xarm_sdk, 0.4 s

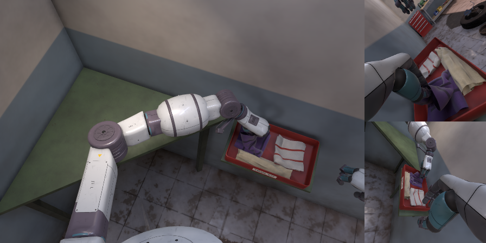R 380 -602 244, 15 -7 -99, 77 64 8, 40, tips 21 28 153, 30 88 155, 6 89 154. L 652 -348 81, 16 -22 -96, 41 90 -14, 0, tips 21 -46 154, 25 -65 155, 6 -61 154. Base. Camera 136 -39 1286, 43 0 -90, -1 -100 0
right.set_servo_cartesian([380.5, -601.9, 243.7, 175.6, 8.6, 129.2])
right.set_gripper_position(288)
right.move_thumb(21.4, 27.7, 152.9)
right.move_index(29.5, 88.0, 154.7)
right.move_middle(5.7, 88.7, 154.4)
left.set_servo_cartesian([651.8, -347.6, 81.2, -172.0, 13.7, 157.8])
left.set_gripper_position(0)
left.move_thumb(21.3, -46.3, 153.8)
left.move_index(25.1, -65.3, 155.1)
left.move_middle(5.7, -60.6, 154.2)
base.move(0.0, 0.0, 0.0)

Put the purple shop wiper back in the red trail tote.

right.set_servo_cartesian([380.5, -602.0, 243.6, 175.6, 8.5, 129.2])
right.move_thumb(21.5, 27.8, 152.9)
right.move_index(29.5, 88.2, 154.9)
right.move_middle(5.8, 88.3, 154.5)
left.set_servo_cartesian([657.8, -334.5, 59.7, -174.5, 13.7, 157.9])
left.move_thumb(24.7, -76.3, 141.7)
left.move_index(29.0, -44.0, 146.0)
left.move_middle(6.5, -52.4, 149.1)
